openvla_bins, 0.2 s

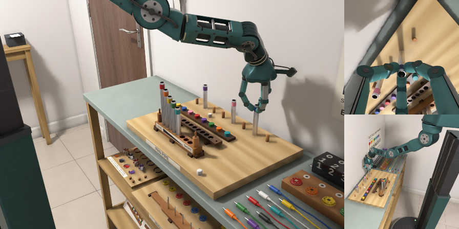R 262 -23 1049, 5 90 44, -75 32 -57, 10, tips 0 -14 151, 12 7 151, -11 7 151. Base. Camera 573, -5 -90 -44

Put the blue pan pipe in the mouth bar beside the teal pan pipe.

128 128 128 128 128 128 59 128 138 118 117 121 112 139 122 113 128 128 128
